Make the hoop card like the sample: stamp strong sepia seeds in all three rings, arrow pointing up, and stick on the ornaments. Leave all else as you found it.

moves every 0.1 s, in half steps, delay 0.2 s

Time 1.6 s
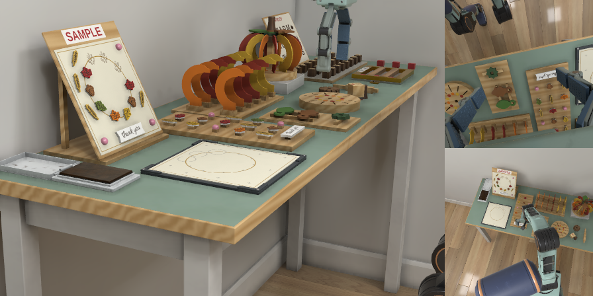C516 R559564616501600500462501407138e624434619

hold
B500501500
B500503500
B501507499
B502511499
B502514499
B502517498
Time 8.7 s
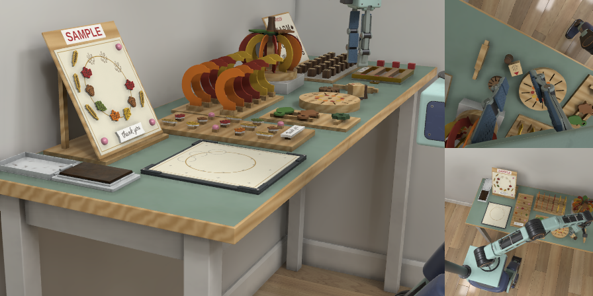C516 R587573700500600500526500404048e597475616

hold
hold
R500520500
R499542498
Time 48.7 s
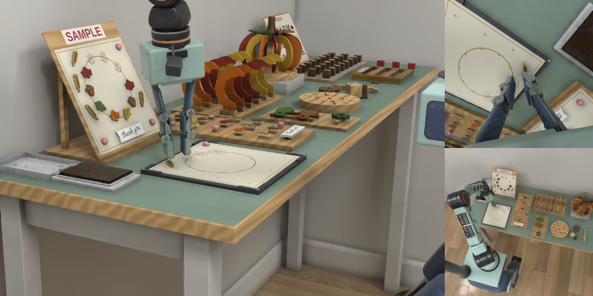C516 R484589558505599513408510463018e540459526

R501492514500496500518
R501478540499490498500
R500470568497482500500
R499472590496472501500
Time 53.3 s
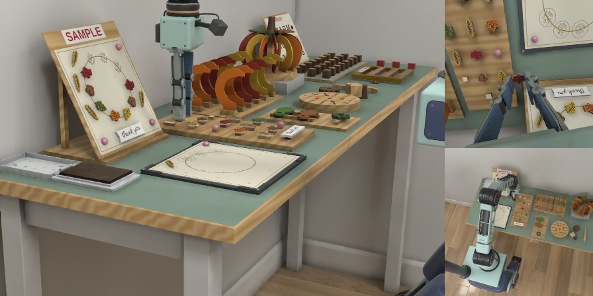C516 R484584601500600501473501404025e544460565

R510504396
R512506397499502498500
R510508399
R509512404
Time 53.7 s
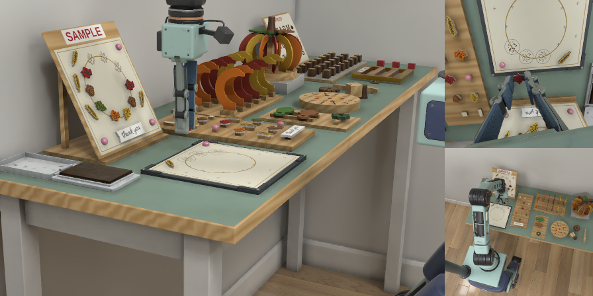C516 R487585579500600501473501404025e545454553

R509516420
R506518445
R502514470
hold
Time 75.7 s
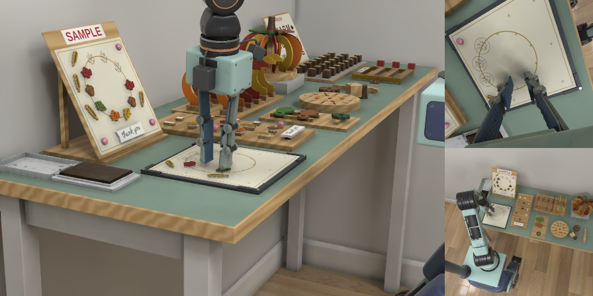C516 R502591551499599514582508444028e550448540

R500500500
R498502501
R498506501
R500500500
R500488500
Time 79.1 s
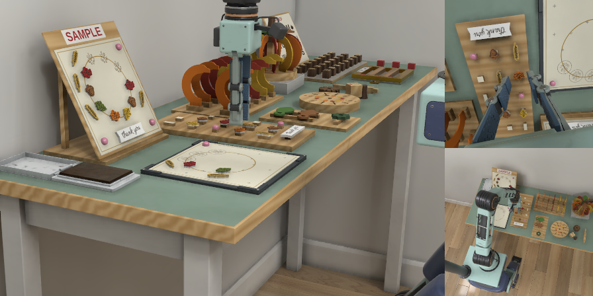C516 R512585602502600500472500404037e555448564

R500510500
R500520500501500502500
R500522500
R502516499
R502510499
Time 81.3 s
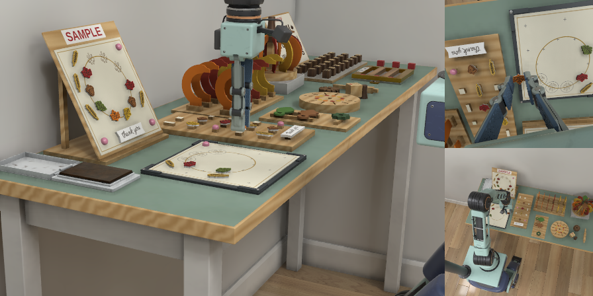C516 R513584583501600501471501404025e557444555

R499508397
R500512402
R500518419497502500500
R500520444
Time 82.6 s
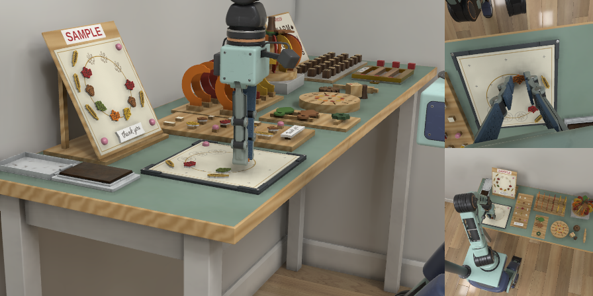C516 R513590550501600500470501405025e556443538

R500512500
R500508500
R500504500
R500502500
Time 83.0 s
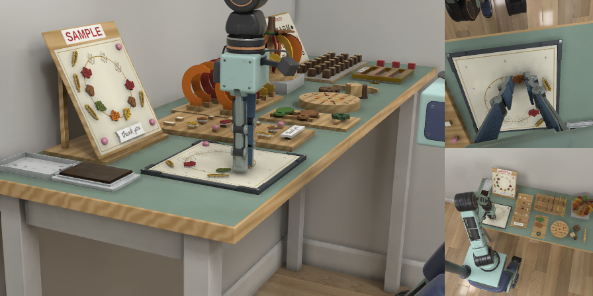C516 R513593550501600500470501405025e553445539

hold
hold
R500502500500500500510
R500502500500500500509
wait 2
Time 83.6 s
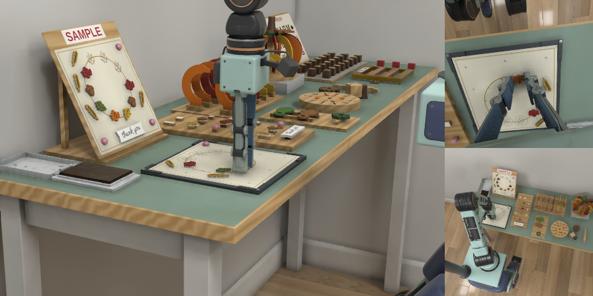C516 R513593550501600501470501405025e553445539

R500496500
R500486500
R501484512506500505500
R503490533519500511500
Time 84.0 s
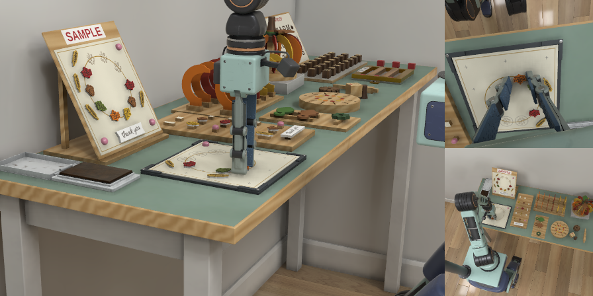C516 R513593550501600500470501405034e553445539

R501496534521500511500
R499500518
R499504506504500502500
R501506502
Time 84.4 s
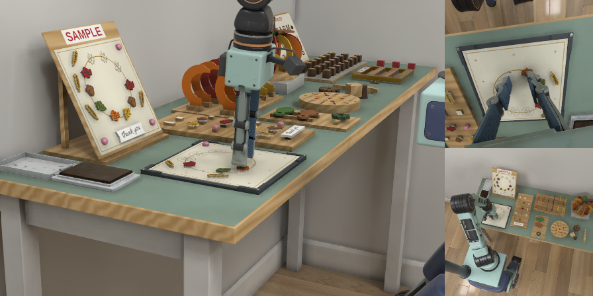C516 R513590555495599510470508405034e556443534

R502506499
R500504500
hold
R500500500
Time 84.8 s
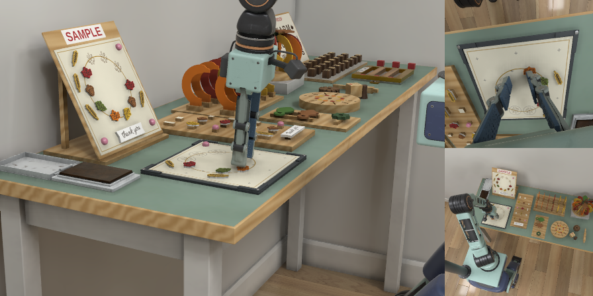C516 R513591556494599512470509405034e556443533

R500498500
R500500500
R500504500
R499506498
R499500498
R500488500
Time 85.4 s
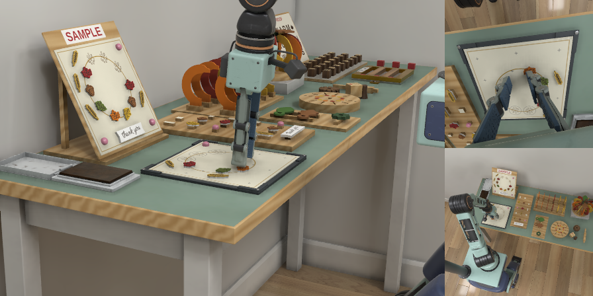C516 R513591556494599512470509405034e556443533

R500484500
hold
R500498500
hold
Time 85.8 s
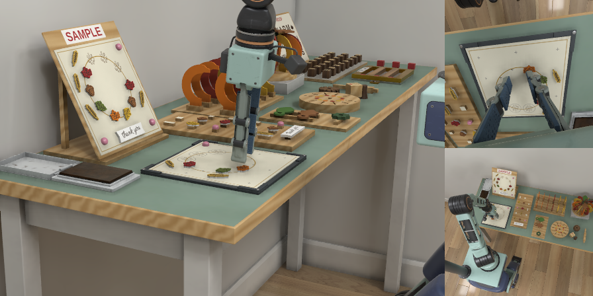C516 R513589556494599512470509405034e557442533

hold
R507484519500502500491
R515468542497504500500
R524466570496504498500
R530476588495506496500
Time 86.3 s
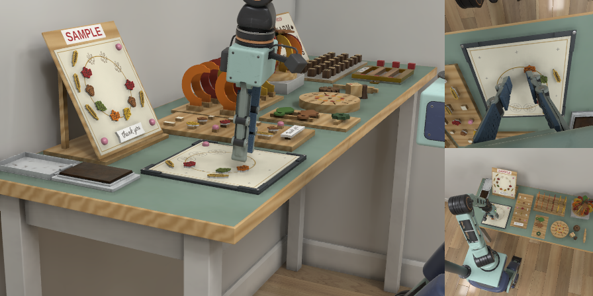C516 R514588557494599512470510405031e559441533

R535484597495506496500
R536488599495506496500e513500553
R537494600495508496500e506504551
R534498600495508496500
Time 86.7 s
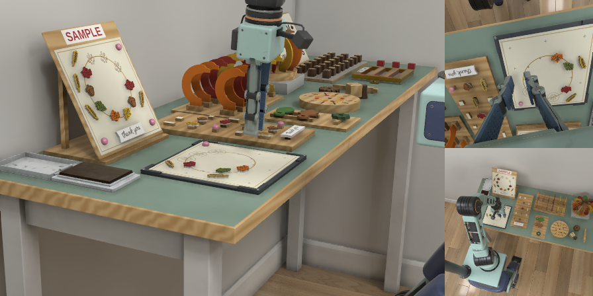C516 R520582575496600508466506406025e564438545

R533502598496506498500
R535506597496506498500
R533510591496508498500
R531514585496506498500
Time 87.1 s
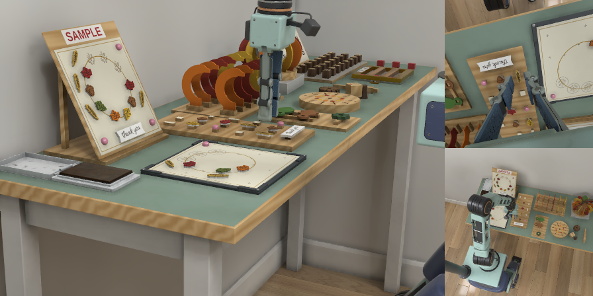C516 R527581597499600504461503408025e565440557

R522518561498504497500
R514518537
R506512518502502499500
R502504506
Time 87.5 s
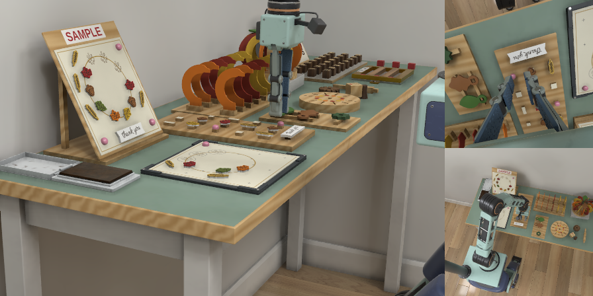C516 R533584614501600500457500410025e565445569

hold
hold
R500510500
R500520500
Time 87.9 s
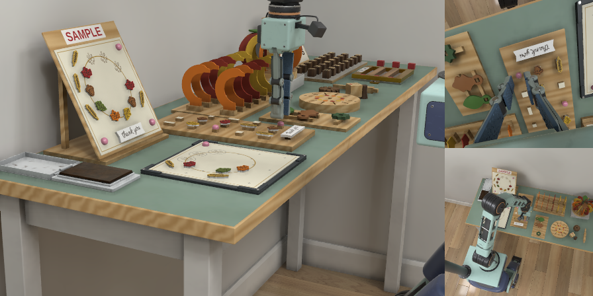C516 R534585616501600500457501410025e564446571

R500522500
R500516500
R500508500
R500504500
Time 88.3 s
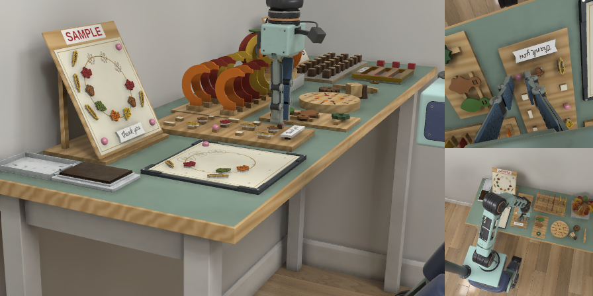C516 R534589616501600500457501410025e562447572

hold
R500500500
R500500500500500500485
hold
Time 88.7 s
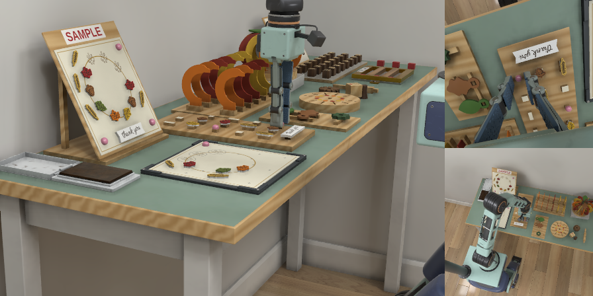C516 R534590616501600500457501410025e562448573

hold
hold
R500496497
R499482488500494500500
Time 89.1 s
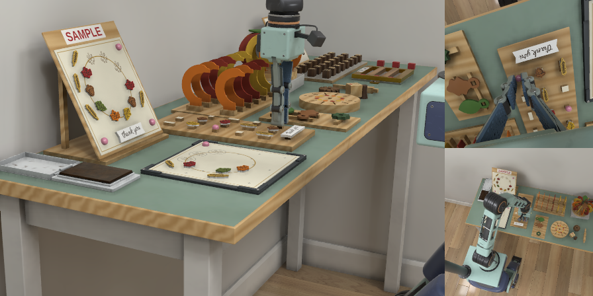C516 R534590616501600500457501410012e562448573

R498468474500488500497
R498472451500478500500
R497484431500468500500
R497496424500464500500
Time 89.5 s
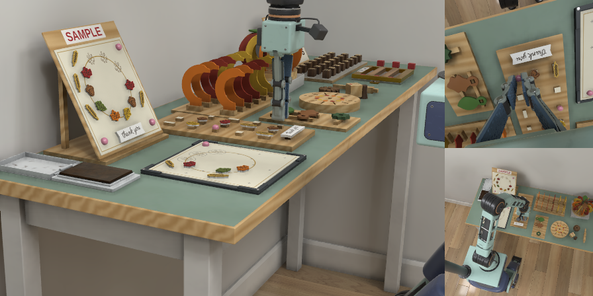C516 R533585612501600501462501407012e564446570

R496498422500462500500
R496500420498462501500
R497502421497464500500
R497506424499464498500
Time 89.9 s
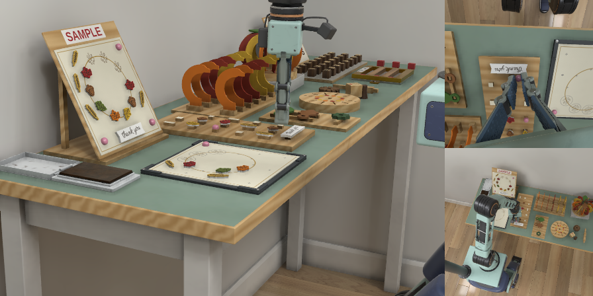C516 R533584596500600501489501401012e567440563

R494506424500462500500
R497510424500464500500
R499514430499468498500
R498518448499476498500
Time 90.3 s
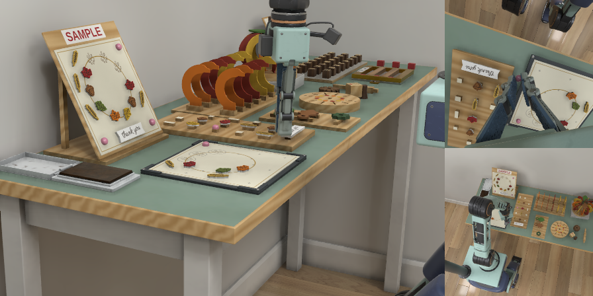C516 R532585579500600501517501401012e569438557

R497518467498484501500
R499514483498492501500
hold
hold
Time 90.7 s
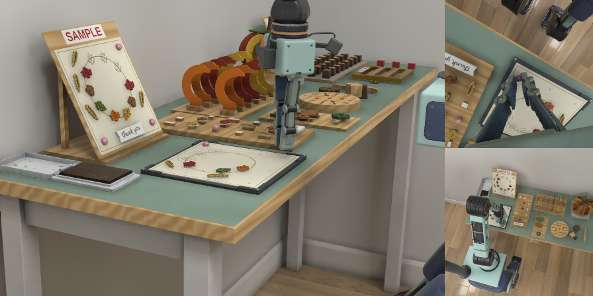C516 R532589569500600501532500405012e566438554

hold
hold
R500508500
R500516500
R500516500
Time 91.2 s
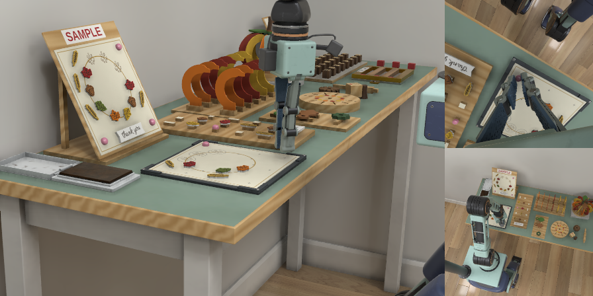C516 R532589569500600500533500406012e566439554

R500512500
R500510500
hold
R500502500
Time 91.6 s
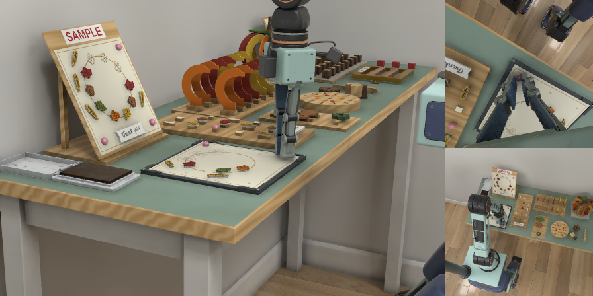C516 R532592569500600500533500406012e563441555

R500502500
hold
R500502500499500498500
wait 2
R500502500500500500509
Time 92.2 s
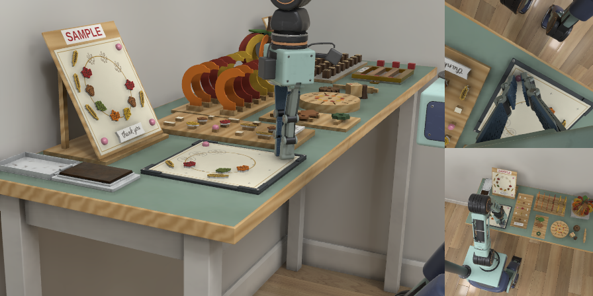C516 R532593569501600500533500405012e562441556

hold
hold
hold
R500500500
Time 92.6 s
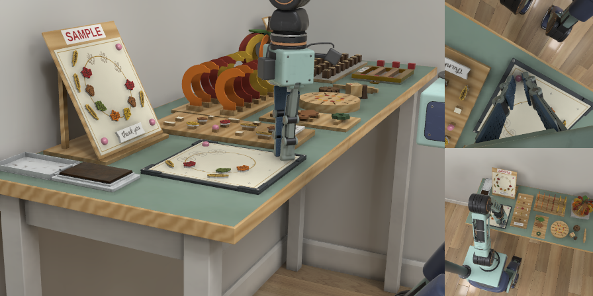C516 R532593569501600500533500406021e562441556

R500488500
R500478503
R498482514
R494494525
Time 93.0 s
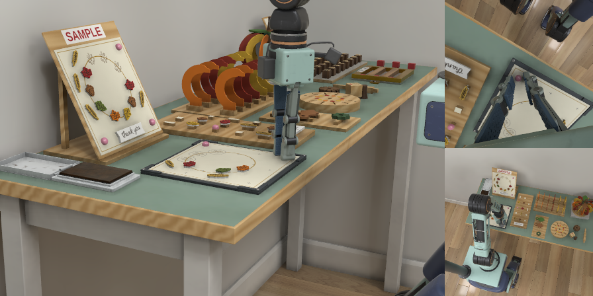C516 R532592569501600500533499405021e563441555

R495502519
R498506507
R500506500
R500506500
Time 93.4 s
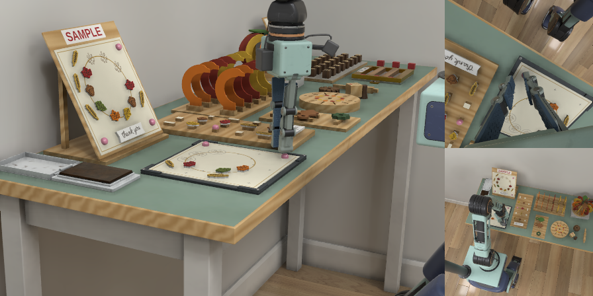C516 R531590572501600500533499405021e565440557

hold
R500502500
R500498500
R500496500
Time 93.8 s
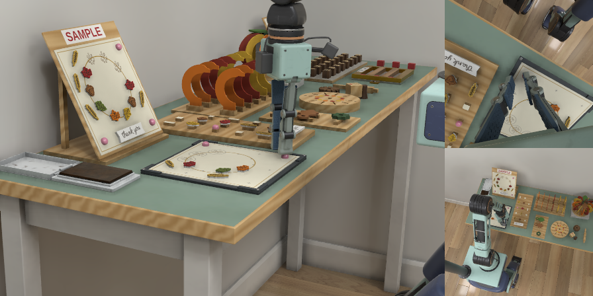C516 R531591572501600500533499405021e564441557

hold
R500502500
R500504500
hold
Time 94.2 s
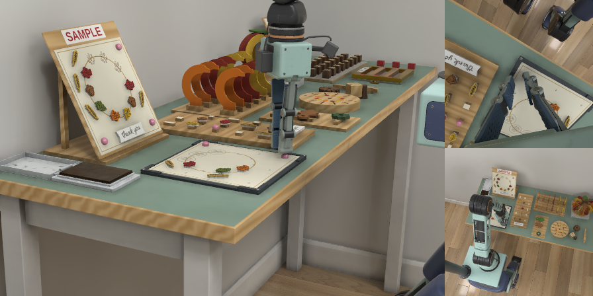C516 R531591572501600500533499405021e564440557

R500492500
R500482500
hold
R500494500
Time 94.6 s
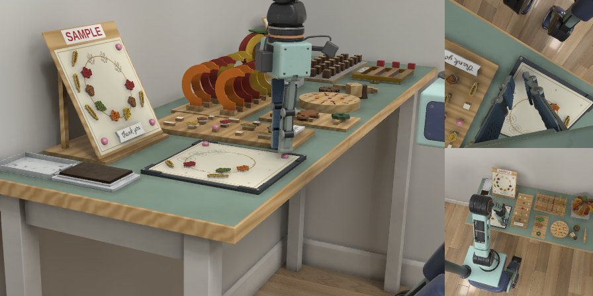C516 R531590572501600500533499405021e564440557

R500500500
hold
R501498502500498500512
R503482510500492500500
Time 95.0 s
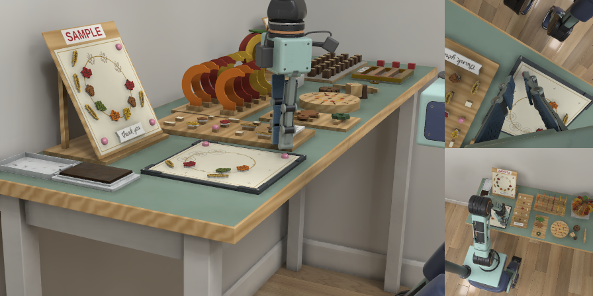C516 R531589572501600500533499405021e566439556

R507466522500484500500
R509466534500474500500
R512476541500466500500
R513486546500464500500
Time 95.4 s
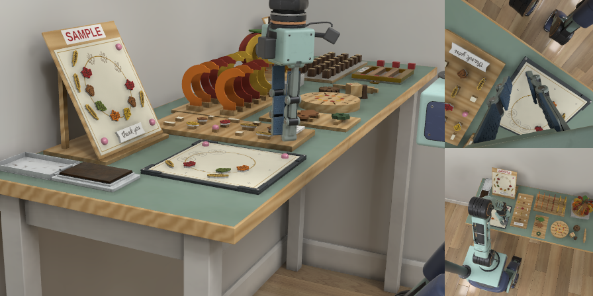C516 R532584576501600500541500409033e570437556

R513490546500464500500
R513494546500464500500
R513498546500462500500
R511502547500462500500
